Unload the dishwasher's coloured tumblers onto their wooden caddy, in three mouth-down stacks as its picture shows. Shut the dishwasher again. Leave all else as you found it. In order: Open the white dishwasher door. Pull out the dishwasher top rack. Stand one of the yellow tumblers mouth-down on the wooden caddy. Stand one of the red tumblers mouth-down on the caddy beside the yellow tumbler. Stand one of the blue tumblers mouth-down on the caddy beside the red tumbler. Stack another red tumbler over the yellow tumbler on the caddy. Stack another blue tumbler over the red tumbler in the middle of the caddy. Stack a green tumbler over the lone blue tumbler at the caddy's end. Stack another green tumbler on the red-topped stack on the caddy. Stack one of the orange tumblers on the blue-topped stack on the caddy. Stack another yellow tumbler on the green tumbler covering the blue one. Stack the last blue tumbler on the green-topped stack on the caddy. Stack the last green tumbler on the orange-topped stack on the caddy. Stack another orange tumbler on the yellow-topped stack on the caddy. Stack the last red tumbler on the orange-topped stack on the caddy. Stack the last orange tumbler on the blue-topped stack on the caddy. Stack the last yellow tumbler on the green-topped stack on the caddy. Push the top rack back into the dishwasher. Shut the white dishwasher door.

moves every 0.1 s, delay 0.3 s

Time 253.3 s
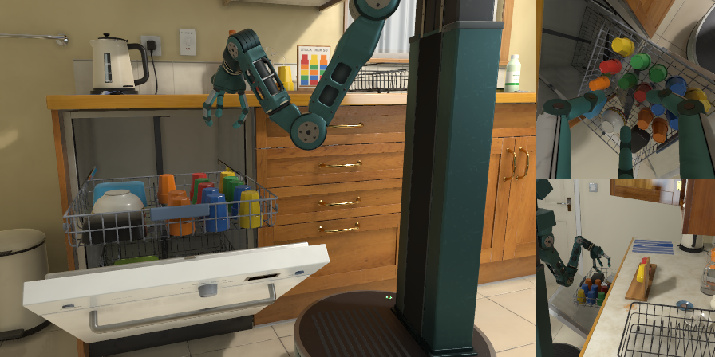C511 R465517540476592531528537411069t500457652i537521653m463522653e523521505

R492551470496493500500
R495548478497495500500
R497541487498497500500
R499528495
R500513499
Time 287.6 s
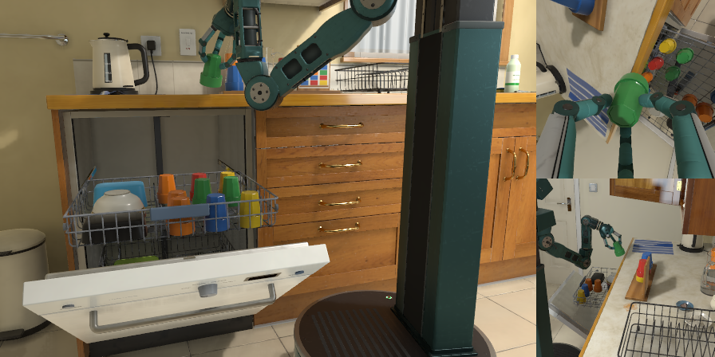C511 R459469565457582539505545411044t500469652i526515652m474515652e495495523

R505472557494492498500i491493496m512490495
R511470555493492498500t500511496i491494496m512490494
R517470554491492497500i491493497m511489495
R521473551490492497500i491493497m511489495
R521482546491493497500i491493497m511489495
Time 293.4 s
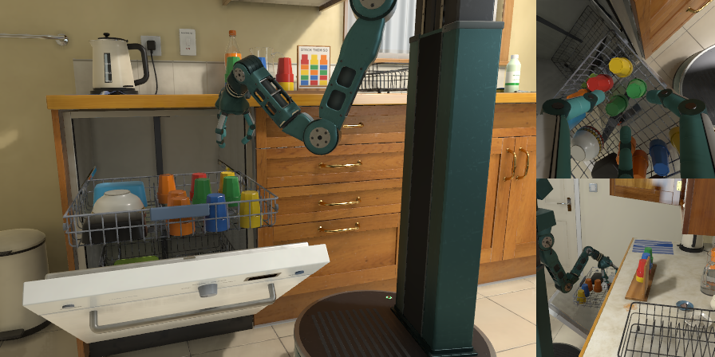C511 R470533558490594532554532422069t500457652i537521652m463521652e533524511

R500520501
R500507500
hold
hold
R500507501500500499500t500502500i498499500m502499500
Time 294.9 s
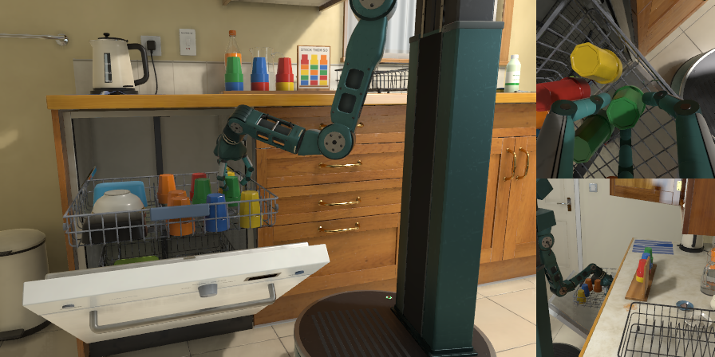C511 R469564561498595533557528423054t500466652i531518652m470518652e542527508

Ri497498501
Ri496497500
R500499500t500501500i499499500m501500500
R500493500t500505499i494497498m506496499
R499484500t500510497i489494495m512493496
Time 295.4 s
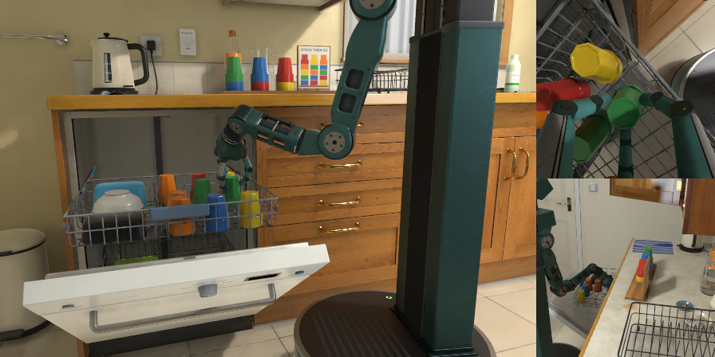C511 R469564561498595533557528423051t500466653i527516653m470518652e542527508

R499472500t500512496i486492494m514492495
R500462500
R500450499i488493495
R501442497501503500500t500509497
R503438494503508501500
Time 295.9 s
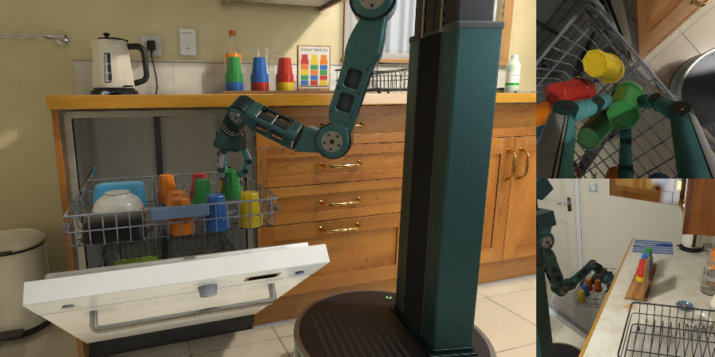C511 R469555561497594533557528423044t500469652i524514652m473516652e541527509

R505437493504513502500
R506436493505517503500
R506436495505520504500
R506436497507522505500
R506436499508523505500
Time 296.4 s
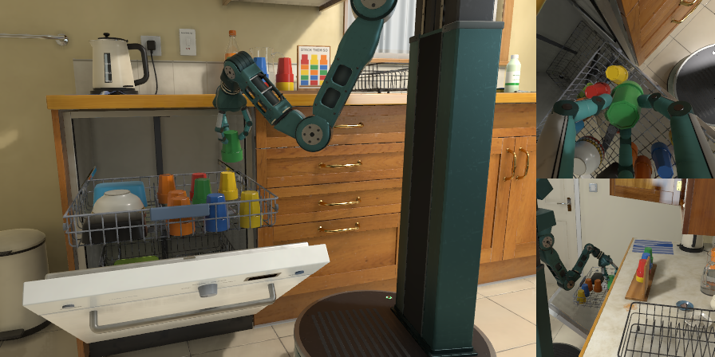C511 R471524558499593537546533418044t500469652i524514652m473516652e528522511

R506436502509523506500
R506437505510523507500
R508442512508522507500
R509448521506520507500
R510456535504517506500
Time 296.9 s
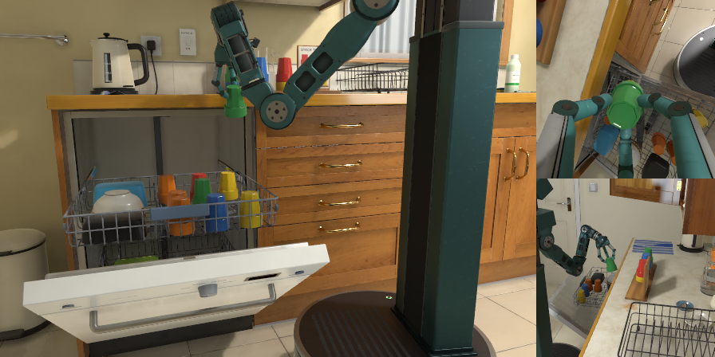C511 R474490558507587548507548412044t500469652i524514652m473516652e505508510

R512461546502514505500
R515464552501512504500
R518467553500510504500
R520467551500508505500
R523466550501506505500
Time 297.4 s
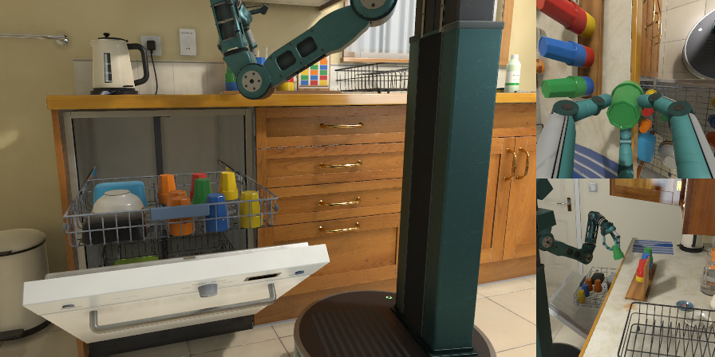C511 R480465575514585552474553420044t500469652i524514652m473516652e491489521

R525466549501505504500
R526467548500504503500
R526469549497503500500
R526472551494502496500i489493496
R527475552489502493500
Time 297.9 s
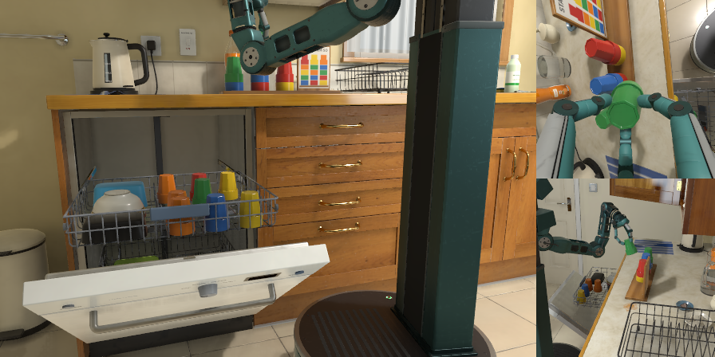C511 R493448601514586550460551424044t500469652i524514652m473516652e493472546

R527480551485501492500
R527489543484500493500
R525499533486499495500
R517512520490499498500i489492496
R508521510495500499500i489492496
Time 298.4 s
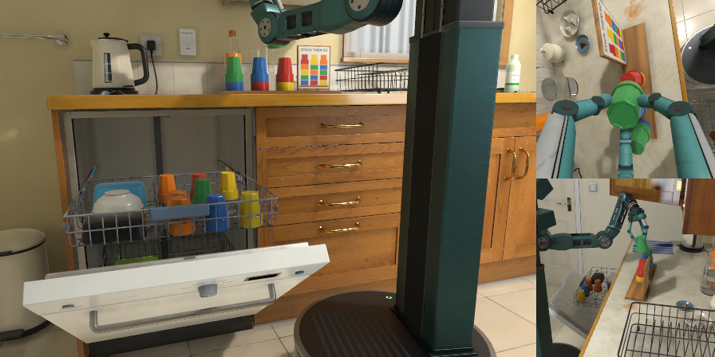C511 R508435627524592531461539417044t500469652i524514652m473516652e506449567

R502518503498500500500i489492495
Ri489492495
R500500500i489492495
Ri490492495
Ri490492495
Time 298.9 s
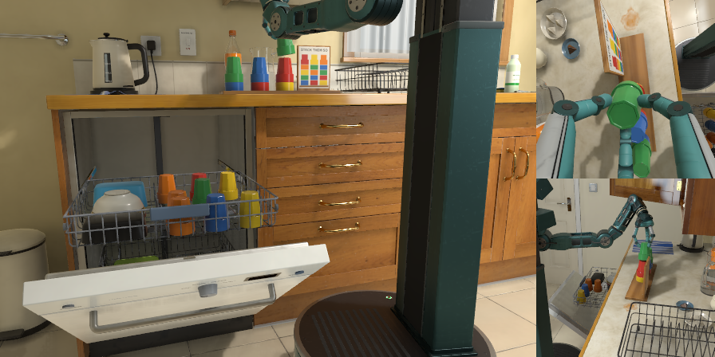C511 R515441635527595519462528412044t500469652i524514652m473516652e515443574

Ri490492495
R500499499498500504500i490492496
R502499498496500508500i490492496
R504503498495500509500i490492496
R503509499496500508500i490492495
R501518500i490492495
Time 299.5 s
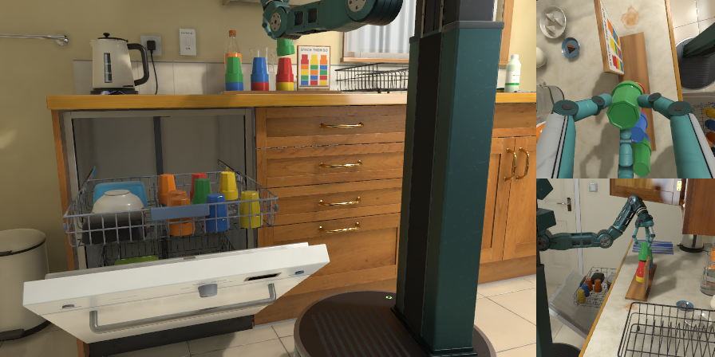C511 R514441635525595518461527412044t500469652i524514652m473516652e515443575

R500526500499500501500i490492495
R499530499i490492496
R500528500i490492496
R500521500i490492496
R501514500i490492496
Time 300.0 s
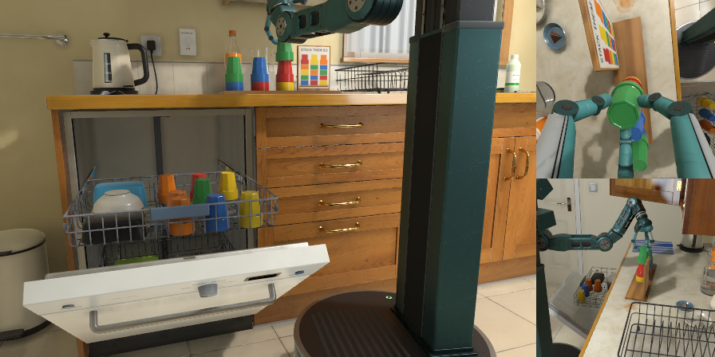C511 R515448634514598513459518410044t500469652i524514652m473516652e519448577

R500507499i490492496
Ri490492496
R500500500i490492496
Ri490492496
Rt500507498i492494497m509495497
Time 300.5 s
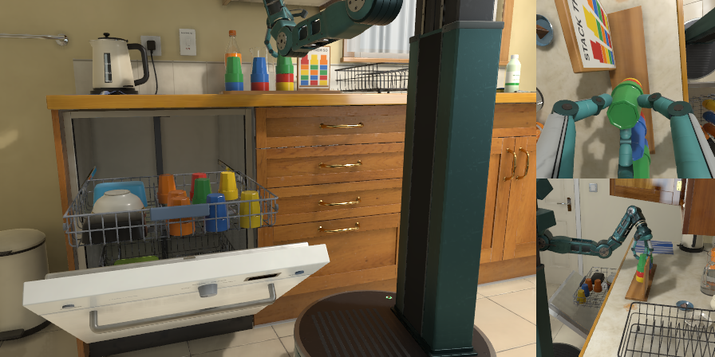C511 R515458634514598513459518410044t500469652i524514652m473516652e519457576

Rt500502499i497498499m503498499
R500499500t500499500i501500500m499500500
Rt500499500i501501500m499501500
R500497500t500498500i502501500m498501500
R500488499t500498500i502501500m498501500
R499479499t500494500i506503500m495503500
R494475497502498499500t500491500i510506500m492504500
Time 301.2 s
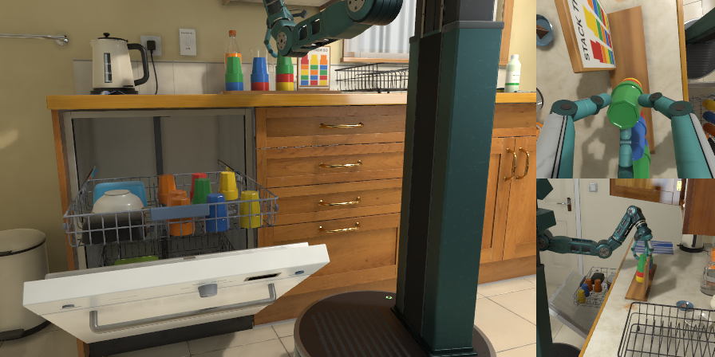C511 R515458634514598513459517410048t500467652i526515652m471517652e519457576

R486477493506497498500
R474489484510494497500i506504500
R465504476513492497500
R459517466513491498500
R459523458511491499500
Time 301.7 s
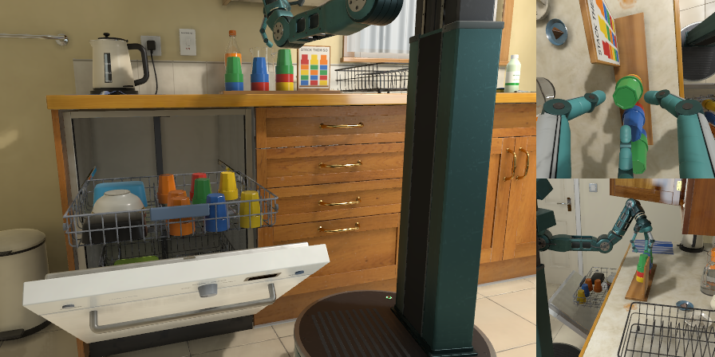C511 R511448632516597519462523410067t500458652i535520652m464521652e516450575

R462526453507491501500
R465527452505491502500
R468528452503491502500
R470530451502490501500
R472532450501489500500
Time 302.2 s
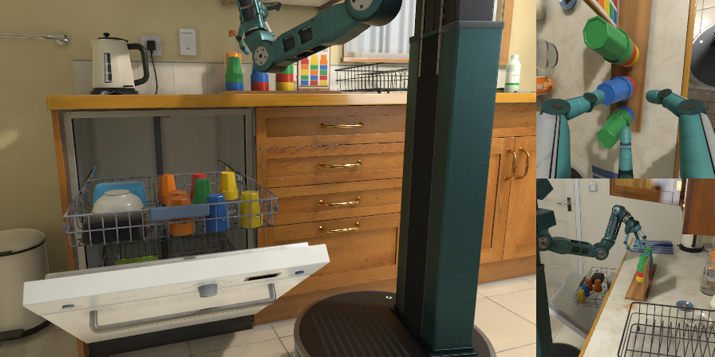C511 R490457613512591539477541412069t500457652i537521652m463521652e502470558

R474532449500487500500
R476531449499486499500
R478531448498486498500
R479532448498486498500
R479533447497485498500
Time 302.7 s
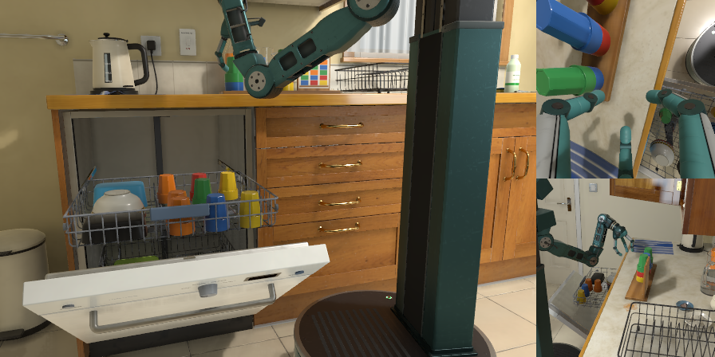C511 R474474587502590544496544410069t500457652i537521652m463522652e496489536

R479534449496485497500
R480535451495485497500
R480539454494485497500
R479542456493484497500
R478543458493484497500
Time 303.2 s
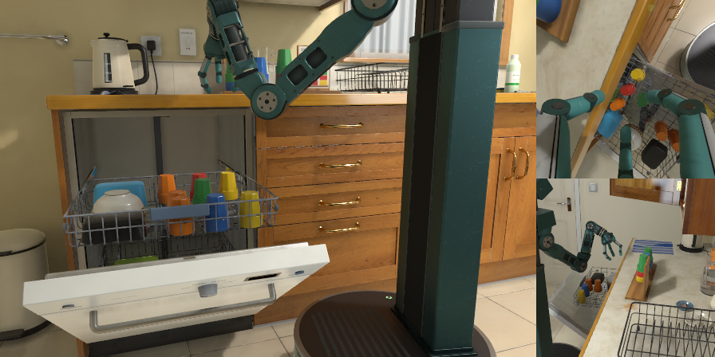C511 R462491560495592540522540411069t500457652i537521652m463522652e500502516

R479543459493485497500
R479545459493485497500
R479545459493485497500
R480546459493485498500
R481547461493485498500
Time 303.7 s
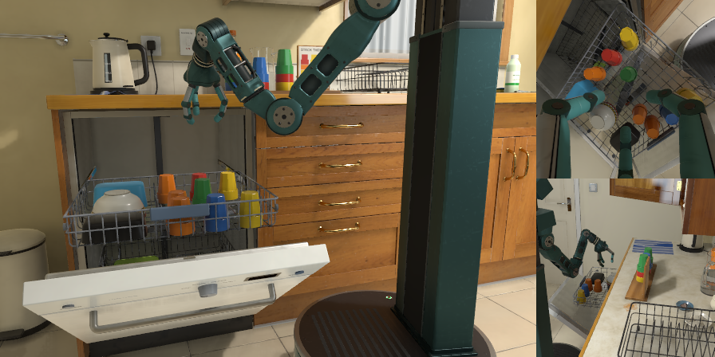C511 R450514536491596527548528417069t500457652i537521652m463522652e508511505

R482549465493487498500
R485549470494489499500
R490545481497493500500
R495537491498496500500
R498521498
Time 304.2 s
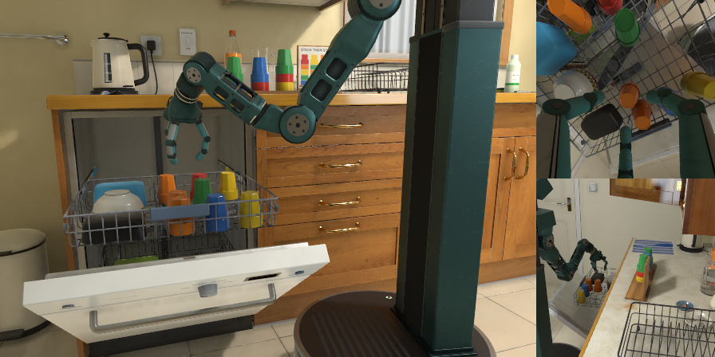C511 R440539516491599513569515429069t500457652i537521652m463522652e515516500

R500507501
hold
R500499500
hold
hold
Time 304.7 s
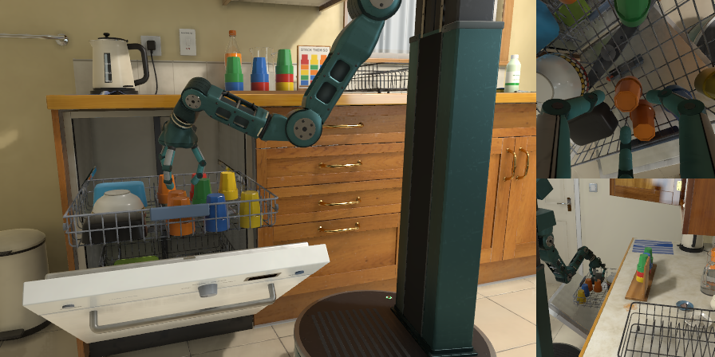C511 R438552512491599509573513433069t500457652i537521652m463522652e519518499

hold
R499499501
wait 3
R500506499t500504500i496498500m504498500
R500514499500500501500
R500520500t500504500i496498500
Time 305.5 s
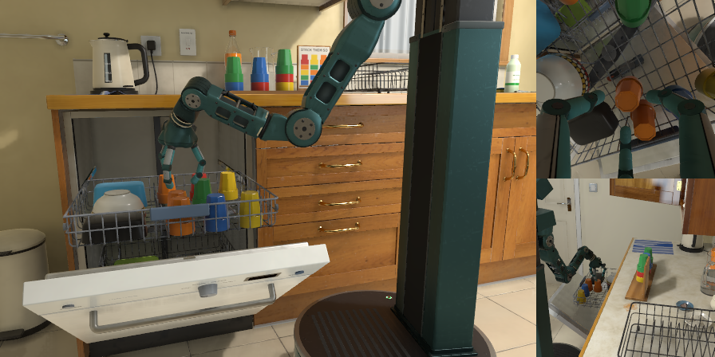C511 R438552512490599509573513433069t500457652i537521652m463522652e518518499

R500521500t500504500i496498500m504498500
R500518500t500504500i496498500
R500514500t500504500i496498500m503498500
R500508500t500504500i496498500m503498500
Rt500504500i496498500m503498500
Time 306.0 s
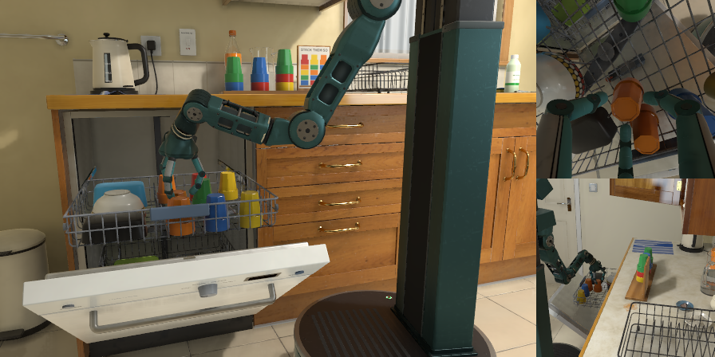C511 R437560512490599510573514433059t500462652i532519652m467519652e520519499

Rt500504500i496498500m503498500
Rt500504500i496498500m503498500
R500499500500501500500t500504500i496498500m503498500
Rt500501500i498499499m502499500
R500500500t500505498i492496497m507496498
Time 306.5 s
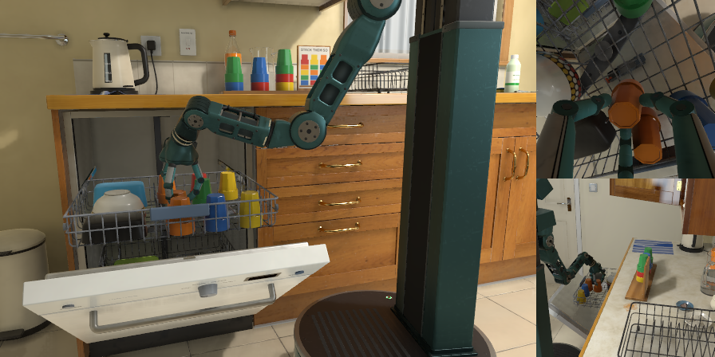C511 R437563512490599510573514433048t500468652i527516652m471517652e521520499

R500499500t500509497i487493495m512493496
R500492500t500511496i486492494m513492495
R500483500t500510497
R500471500
R500461500
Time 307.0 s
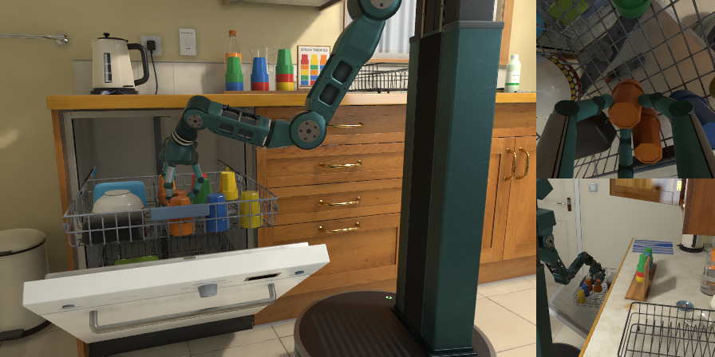C511 R437563512490599510572514432045t500470652i526515652m472516652e521519499

R500449502
R501441506501502500500
R503439514502505501500
R504440522503508502500
R506442528503509502500
